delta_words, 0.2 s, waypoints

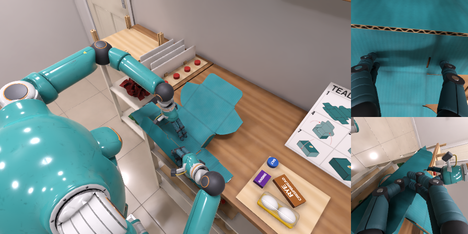R -26 725 422, -49 50 72, -6 -84 54, 0, tips 0 -7 144, 12 3 146, -12 1 145. L -43 770 593, 8 99 7, -66 0 76, 126, tips 0 75 145, 12 -76 146, -12 -74 147. Base. Camera 1646, -3 76 65, 100 4 0

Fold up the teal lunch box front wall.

R right 12 down 9 away 12 tipnear 8 cw 1 tipleft 1t500501500i500498499m500501500 L left 2 down 6 tipaway 1 cw 1 tipleft 1 close 9t500498501i500504502m500500499 B500500500
